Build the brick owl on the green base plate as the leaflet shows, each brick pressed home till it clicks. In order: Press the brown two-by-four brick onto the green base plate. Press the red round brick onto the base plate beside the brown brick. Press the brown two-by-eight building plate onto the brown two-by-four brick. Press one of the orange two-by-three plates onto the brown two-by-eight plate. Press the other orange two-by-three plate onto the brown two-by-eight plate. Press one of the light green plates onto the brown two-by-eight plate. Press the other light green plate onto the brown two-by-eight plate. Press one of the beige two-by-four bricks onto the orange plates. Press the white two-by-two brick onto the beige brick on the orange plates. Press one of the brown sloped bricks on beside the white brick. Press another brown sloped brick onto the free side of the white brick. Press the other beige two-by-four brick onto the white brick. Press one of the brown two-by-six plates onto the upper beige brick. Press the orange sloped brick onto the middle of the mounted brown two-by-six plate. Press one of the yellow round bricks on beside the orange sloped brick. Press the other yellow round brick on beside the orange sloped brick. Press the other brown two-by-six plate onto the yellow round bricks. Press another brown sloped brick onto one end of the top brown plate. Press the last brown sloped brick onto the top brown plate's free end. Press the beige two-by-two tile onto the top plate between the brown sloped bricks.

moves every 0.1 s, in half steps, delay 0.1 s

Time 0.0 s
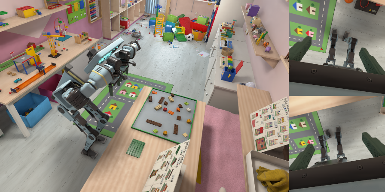C540 R463698492500600500469500405110e418673438 L473721568501600499469500405110e491683642

hold
R500496500e510508498 L500496500
R498484501e527516497 L500484500e510504493
R498470501e530508498 L500470500e514502487
R500458500e514482503 L500458500499500498500e511488489
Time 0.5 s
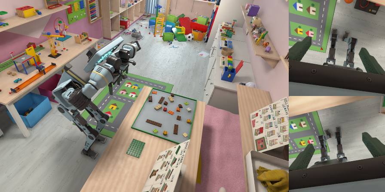C540 R463695492500600500469500405110e421675438 L473719568501600499469500405110e491683641

R498448501499500498500e500460506 L498448501e506476489
R496442502e495450509 L497442499e502470490
R498450501e494454507 L498450501e501470491
R500456500e495458504 L500458500e498470496
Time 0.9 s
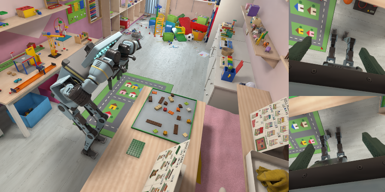C540 R462683492501600499469500405110e422668439 L472707568502600499469499405110e493679639

R502458499e494458502 L500460500e497468497
R500456500e493456503 L500456500e497464497
R498456501e493456503 L500456500e495464498
R500458500e493456505 L500456500e495464498
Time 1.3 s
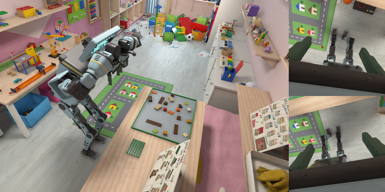C540 R462674492501600499469500405110e421658440 L472697568502600499469499405110e492672638

R502458499e493456505 L500458500e493466499
R502464499e491458504 L500464500e493470499
R504478500e490464502 L502476499e494478500
R504496500501500502500 L504494498501500502500e497494499
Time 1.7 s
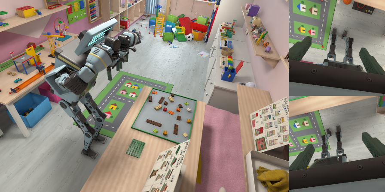C540 R462665492501600499469500405110e419648441 L472689568502600499469499405110e491664638

R504502498 Le501504497
hold
hold
L498496501
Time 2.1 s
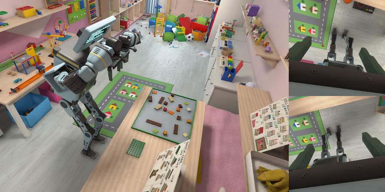C540 R463666492500600500469500405110e419646441 L473689568500600499469500405110e491664638

R498498501
B500500497
B502499490
B503498480
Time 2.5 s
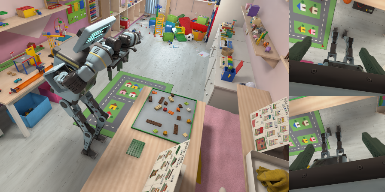C540 R463666492500600500469500405110e418646441 L473689568501600499469499405110e491664637

B504496470
B505495462
B507494453
B508494446
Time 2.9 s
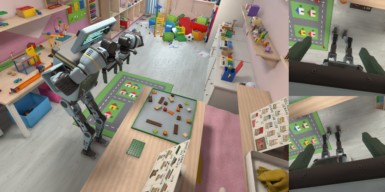C540 R457665482500600500460500408110e409646436 L474689556501600499460499408110e498664626

B509493439
B510492433
B510491427
B510491424
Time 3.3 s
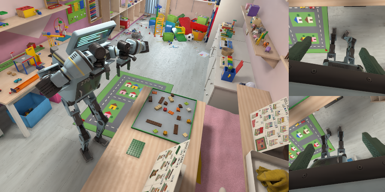C540 R443665465500600500443500418110e389646429 L474689535500600499443499418110e510664600

B511490420
B512490419
B512490419
B511490419
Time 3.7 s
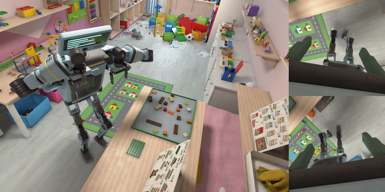C540 R421665447500600500425500434110e360646426 L468689508500600499425500434110e518664563

B511490420
B510491423
B510492428
B510492432
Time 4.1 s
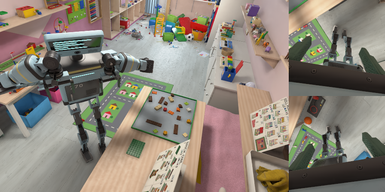C540 R395665435500600500412500453110e331646429 L455689483500600499412500453110e517664525

B509492437
B508493445
B507494452
B506496459
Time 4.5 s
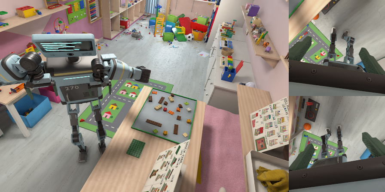C540 R374665431500600500405500470110e309646437 L442689467500600499405500470110e510664496

B504497469
B503498478
B502498488
hold
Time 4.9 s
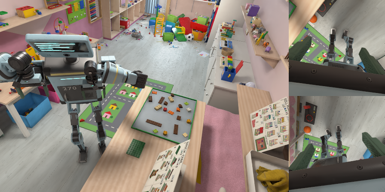C540 R364665430500600500402500478110e298646442 L435689460500600499402500478110e504664481

hold
hold
hold
hold
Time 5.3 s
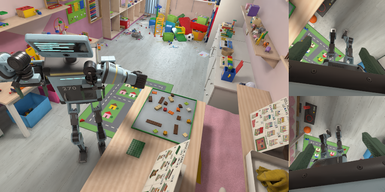C540 R364665430500600500402500478110e298646443 L435689460500600499402499478110e504664480

hold
L520504488e514496516
L545508478500500500460e530494534
L574514473500502500460e542502548
L592522472500502500460e551520555
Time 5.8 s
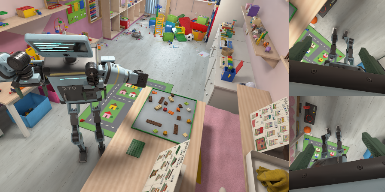C540 R364665430500600500402500478110e298646443 L439690458500600499402500478102e507663483

L604530479500502500460e553534559
L604530489500502500470
L603534499500502500500
L602538509500502498500
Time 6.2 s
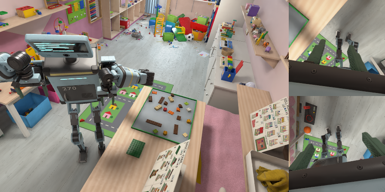C540 R364665430500600500402500478110e298646443 L460695453499600499402499480044e518669496

L600540519500504498500
L595542528
L592542540500504500500
L586542550500504500500
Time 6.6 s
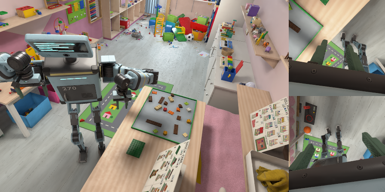C540 R364665430500600500402500478110e298646443 L482704456500600500402500482043e527677513

L579544559500504498500
L572546566500504498500
L569546573500504500500
L562544579500504500500
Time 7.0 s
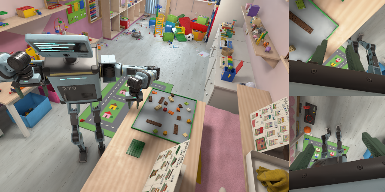C540 R364665430500600500402500478110e298646443 L500714468500600500401500485043e531682535

L556544584500504500500
L549542587500504500500e477508612
L545542591500504500500e466506609
L541542590500504500500e460504608
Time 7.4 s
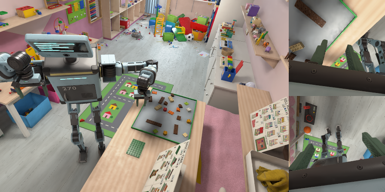C540 R364665430500600500402500478110e298646443 L513724486500600500401500488043e528684560

L538542594502504500500
L535538591500504500500
L532544597
L532538595500504500500
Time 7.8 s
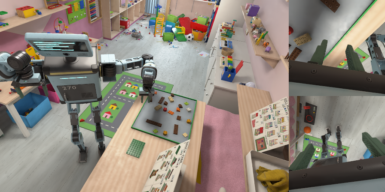C540 R364665430500600500402500478110e297646443 L521733506500600500400500491043e518684583

L530538597e429504578
L530540599500502500500e426508573
L528540598500504500500e430504561
L528538596e433500554
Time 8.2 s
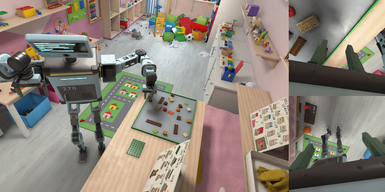C540 R364666430500600500402500478110e298647443 L528742527500600500400500494043e504684600

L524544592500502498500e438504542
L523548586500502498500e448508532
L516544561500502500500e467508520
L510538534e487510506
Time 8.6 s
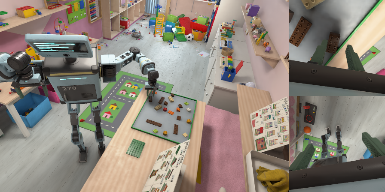C540 R364665430500600500402500478110e298646443 L534752547500600499400500496043e490685610

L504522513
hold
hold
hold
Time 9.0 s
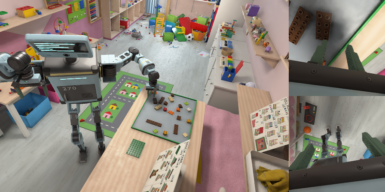C540 R364665430500600500402500478110e298646443 L535757552500600499400500496043e488686611

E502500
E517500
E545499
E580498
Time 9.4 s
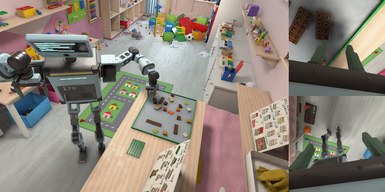C540 R364665430500600500402500478110e298646443 L535757552500600500400500496043e488686611

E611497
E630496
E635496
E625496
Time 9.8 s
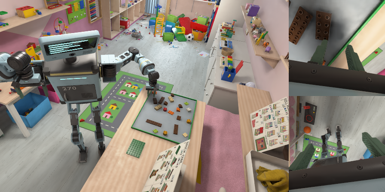C540 R364665430500600500402500478110e298646443 L535757552500600500400500496043e488686611

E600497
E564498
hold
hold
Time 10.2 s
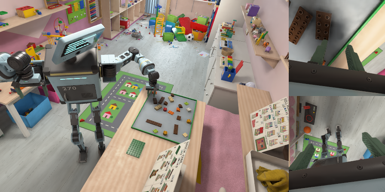C540 R364665430500600500402500478110e298646443 L535757552500600500400500496043e488686611

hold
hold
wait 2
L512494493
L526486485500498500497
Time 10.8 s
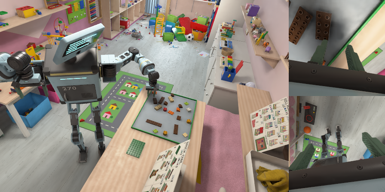C540 R364665430500600500402500478110e298646443 L535757552500600500400500496043e488686611

L538480481502496499500
L541482479502494499500
L532496484
L520508491500496500500
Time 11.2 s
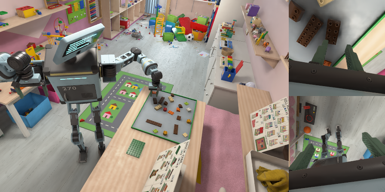C540 R364665430500600500402500478110e298646443 L542753548500600500400500494040e495685607

hold
L502504499
hold
hold
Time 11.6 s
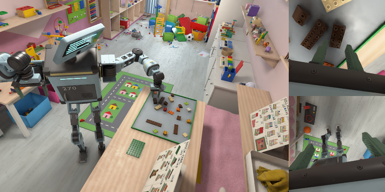C540 R364665430500600500402500478110e298646443 L545754547500600500400500492040e497686606

L500516500e500510500
L500534500e502514499
L500540500e503510498
L500536500e503508498
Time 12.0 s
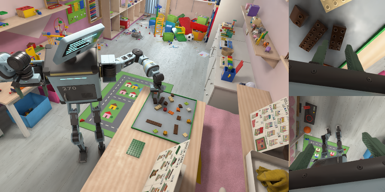C540 R364665430500600500402500478110e298646443 L545758547500600500400500492040e497687605

L500528500e502508499
L500520500e500508500
L500512500
L500508500
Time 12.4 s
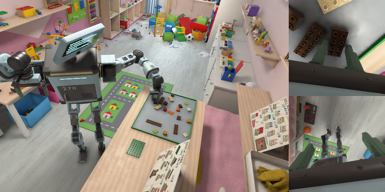C540 R364665430500600500402500478110e298646443 L545764547500600500400500492040e498689605

hold
hold
L500500500500500500460
hold
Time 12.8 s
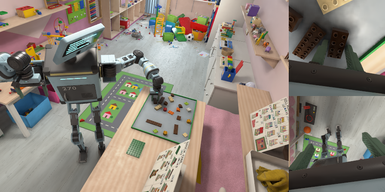C540 R364665430500600500402500478110e298646443 L545765547500600500400500492040e498689605

hold
hold
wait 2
L500474500
L499450498
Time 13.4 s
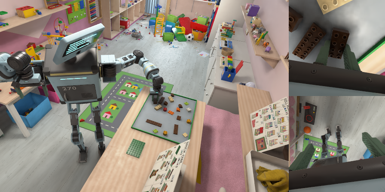C540 R364665430500600500402500478110e298646443 L545765547500600500400500492030e498689605

L495442487500502500500
L490446469500504500500e510492492
L481462437500506500500e529500477
L474480409500508500500e548502462
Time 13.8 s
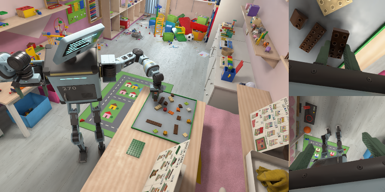C540 R364665430500600500402500478110e298646443 L544754544500600500400500493030e498686605

L469494396501510502500e561504445
L468500394501510502500e563502437
L467504392500510500500e562502431
L467504392497512499500e560500423
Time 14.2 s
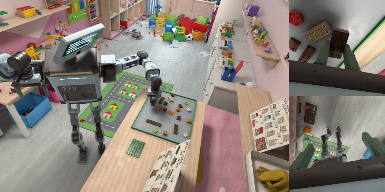C540 R364666430500600500402500478110e298646443 L537751522500600501400500500030e510687594

L467504392498512501500e558502415
L468504389500512500500e556500407
L469506391500510500500e549502399
L469502391498512501500
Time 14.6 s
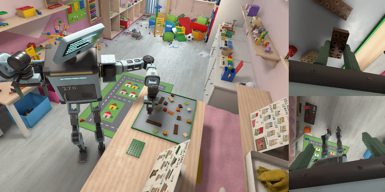C540 R364666430500600500402500478110e298646443 L530752499500600501400500509030e523687575

L467504392498512501500
L467504392500512500500
L467504392500512500500
L468504394500512500500
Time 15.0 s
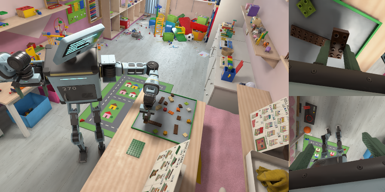C540 R364665430500600500402500478110e298646443 L523753475500600500402500517030e530687551

L470504393499510498500e500494390
L470502393499510498500e492490388
L469502391497510499500
L468506394498510501500
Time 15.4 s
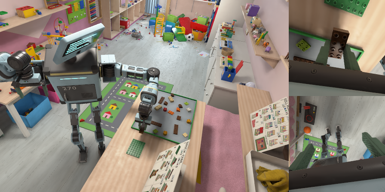C540 R364665430500600500402500478110e298646443 L516753452500600501403500525030e530686526

L469508396500510500500
L472516404499510498500
L481526433
L490528462498504501500
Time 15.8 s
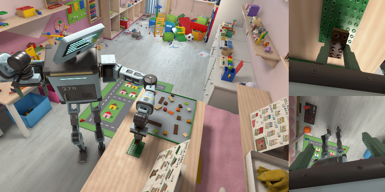C540 R364665430500600500402500478110e298646443 L509756430500600501405500533030e524687504

L497518486
L499506498
hold
hold
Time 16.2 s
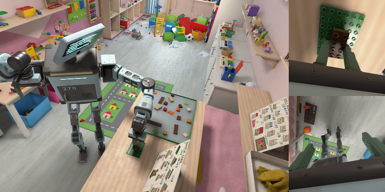C540 R364665430500600500402500478110e298646443 L507760425500600500406500534030e521689499

L501510497499498498500
L501518497
L499516498
L499508498
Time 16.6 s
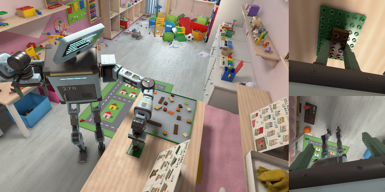C540 R364665430500600500402500478110e298646443 L507761424500600500406500533030e521690499

hold
hold
hold
L500504500
L500510500
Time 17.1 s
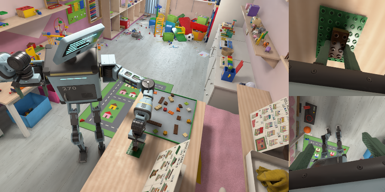C540 R364665430500600500402500478110e298646443 L507763424500600499406501533030e521690498

L500516500
L500522500
L501532502
L501540502502500499500e496508493
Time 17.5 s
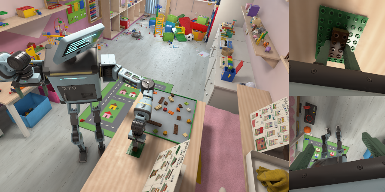C540 R364665431500600500402500478110e298646443 L507764424501600499406501533030e521691498

L501536502
L501536502
hold
hold
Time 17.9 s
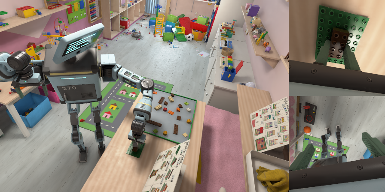C540 R363665431500600500402500478110e298646443 L507764424501600499406501533030e520691497

L501518502
L501504502503500501513
L500500500
hold
hold
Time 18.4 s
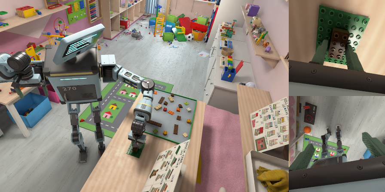C540 R364666430500600500402500478110e298647443 L507765424501600500406501533043e521691498

L499494503
L501476502
L503456501
L510446513500498500497
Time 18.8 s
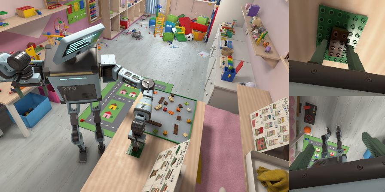C540 R364665430500600500402500478110e298646443 L507762424501600500406501533043e521690498

L517448530500496500500
L534462557500494500500
L546478579501492502500
L553492592501490502500e530492595
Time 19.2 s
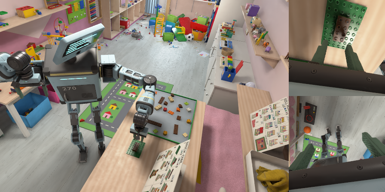C540 R364665430500600500402500478110e298646443 L511751431501600500405501531040e525686506

L556496592500490500500e524494597
L556498592500490500500e518498598
L555500595503490501500
L555500595503490501500
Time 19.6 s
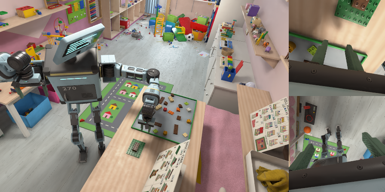C540 R364665430500600500402500478110e298646443 L523750451501600499403501524040e531685527

L557500594500488500500
L556500592500488500500
L556498592500490500500
L556498592500490500500
